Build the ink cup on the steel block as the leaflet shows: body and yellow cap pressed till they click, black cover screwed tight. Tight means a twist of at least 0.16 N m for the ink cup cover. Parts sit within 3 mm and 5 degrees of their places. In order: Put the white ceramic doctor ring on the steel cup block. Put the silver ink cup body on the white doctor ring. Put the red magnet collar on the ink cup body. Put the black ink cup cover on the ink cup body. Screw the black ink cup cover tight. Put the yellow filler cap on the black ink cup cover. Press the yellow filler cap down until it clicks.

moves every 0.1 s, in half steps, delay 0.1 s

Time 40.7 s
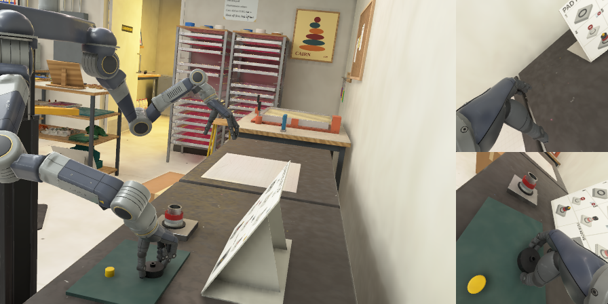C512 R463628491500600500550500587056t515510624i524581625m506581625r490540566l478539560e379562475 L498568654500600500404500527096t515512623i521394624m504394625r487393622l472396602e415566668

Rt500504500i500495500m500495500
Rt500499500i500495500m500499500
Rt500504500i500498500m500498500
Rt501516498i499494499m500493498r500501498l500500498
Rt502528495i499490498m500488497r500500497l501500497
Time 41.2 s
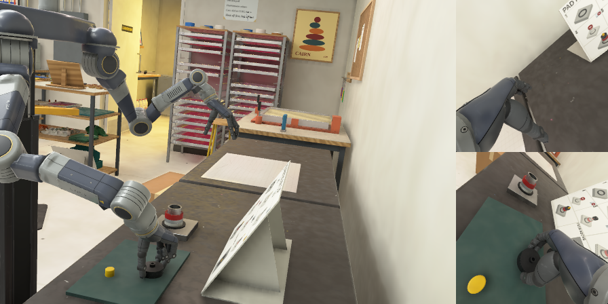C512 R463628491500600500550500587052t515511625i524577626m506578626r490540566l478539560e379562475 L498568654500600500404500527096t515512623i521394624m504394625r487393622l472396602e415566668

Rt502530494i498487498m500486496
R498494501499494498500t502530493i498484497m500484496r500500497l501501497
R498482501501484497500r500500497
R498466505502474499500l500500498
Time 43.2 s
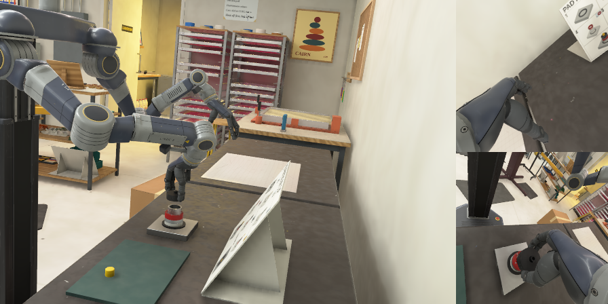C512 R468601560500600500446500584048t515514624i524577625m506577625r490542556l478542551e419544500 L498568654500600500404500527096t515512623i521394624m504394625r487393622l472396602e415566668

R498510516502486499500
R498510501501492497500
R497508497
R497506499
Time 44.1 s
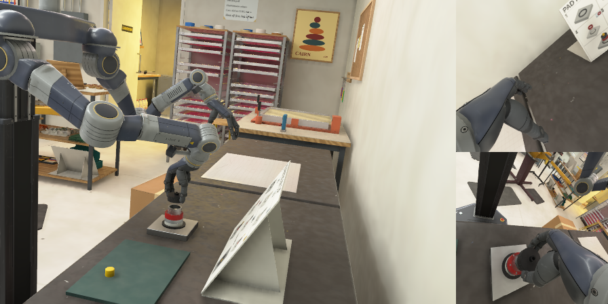C512 R468604564500600500438500578048t515514624i524577625m506577625r490542556l478542551e422544508 L498568654500600500404500527096t515512623i521394624m504394625r487393622l472396602e415566668

hold
R497498497
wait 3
R494510500494500496500
R490520502488500492500
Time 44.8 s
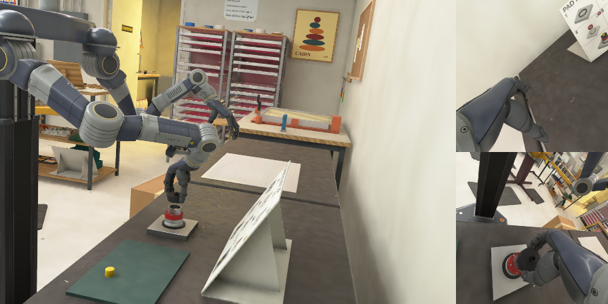C512 R468604563500600500438500578048t515514624i524577625m506577625r490542556l478542551e422544507 L498568654500600500404500527096t515512623i521394624m504394625r487393622l472396602e415566668

R488520503487500490500
R493516503487500490500
R496510502493500492500
R497504499
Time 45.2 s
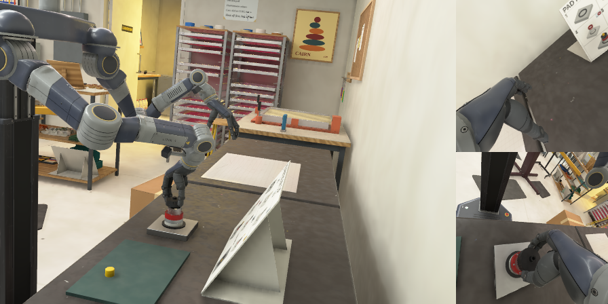C512 R467609564507599491438511578048t515514624i524577625m506577625r490542556l478542551e421545507 L498568654500600500404500527096t515512623i521394624m504394625r487393622l472396602e415566668

R498502496
R500500496
R500498496
R501500493501500502500
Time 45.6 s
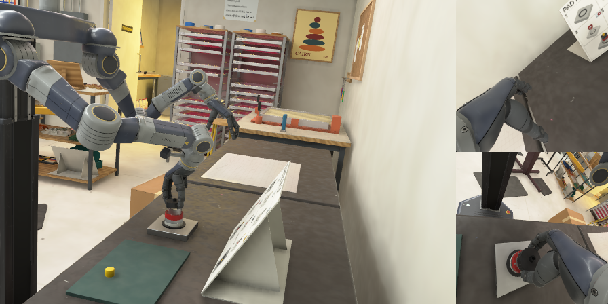C512 R467610563508599490438513577048t515514624i524577625m506577625r490542556l478542551e421545507 L498568654500600500404500527096t515512623i521394624m504394625r487393622l472396602e415566668

R501502493504500505500t504530494r500501500
R500502496509500505500
R498502496511500506500
R498504496509500507500
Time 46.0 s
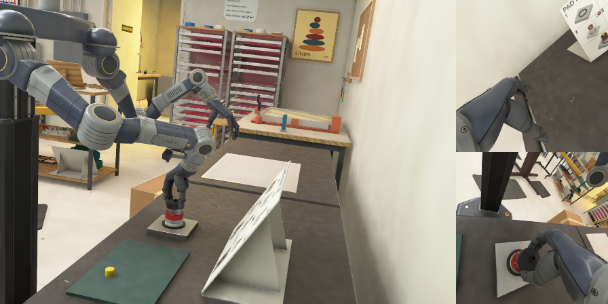C512 R467610563505600494438508578048t515514624i524577625m506577625r490543556l478542551e421545507 L498568654500600500404500527096t515512623i521394624m504394625r487393622l472396602e415566668

R498508496507500508500
R497510497506500504500
R497508497503500501500
hold
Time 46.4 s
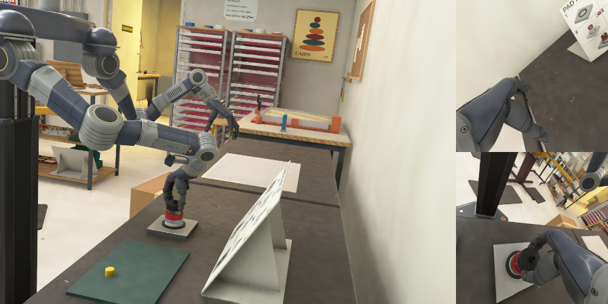C512 R467611563501600500437500578048t515514625i524577625m506577625r490543556l478542551e421546509 L498568654500600500404500527096t515512623i521394624m504394625r487393622l472396602e415566668

hold
R496506495498530501500e485512469
R496506495498564501500t502530493
R495506493500586500500
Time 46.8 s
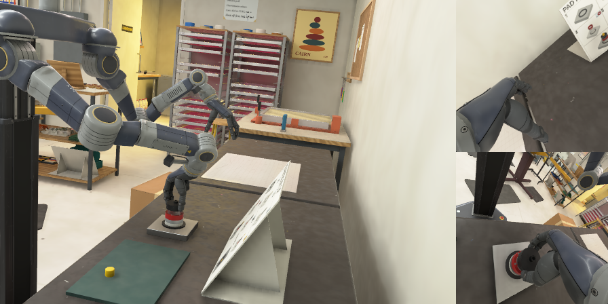C512 R468611563500600500444500583048t515514625i524577625m506577625r490543556l478542551e420547507 L498568654500600500404500527096t515512623i521394624m504394625r487393622l472396602e415566668

R495508493500598500500e429548427
R498508494500602500500e428542439
R498508494500600500500e432538454
R496508495500596500500
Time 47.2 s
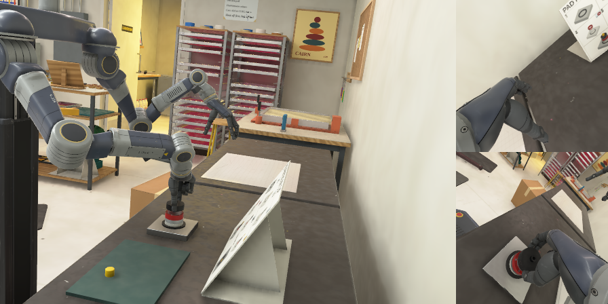C512 R467611563500600500510500599048t513515624i524577625m506578625r490543556l478542551e406556492 L497568654500600500404500527096t515512623i521394624m504394625r487393622l472396602e415566668

R496508495498594501500t505528494i498483497m499483495
R494508496498592501500
R494506496500594500500
R494506496500596500500
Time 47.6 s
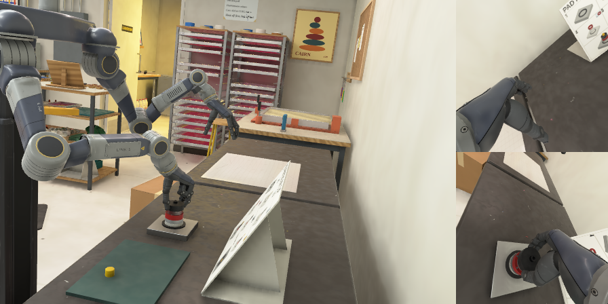C512 R468611563500600500572500569048t515515624i524578625m506578625r490543556l478542551e395564489 L498568654500600500404500527096t515512623i521394624m504394625r487393622l472396602e415566668

R494506496498600501500
R494506496498604501500
R494508496498606501500e527512571
R495508498498606501500e547494572
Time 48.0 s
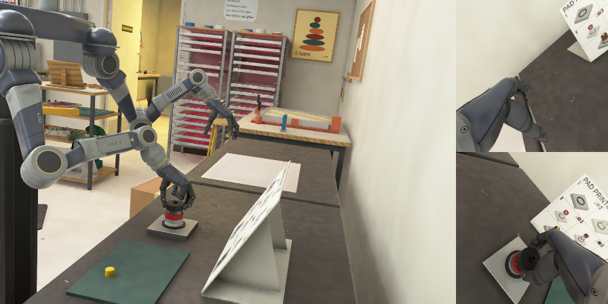C512 R468611563500600501600500503048t517515624i524578625m505577625r490543556l478542551e390574502 L498568654500600500404500527096t515512623i521394624m504394625r487393622l472396602e415566668

R495506498498604501500t500529493e553484578
R494506496498604501500
R494504496498606501500
R493502499498606501500t499530493m500486496
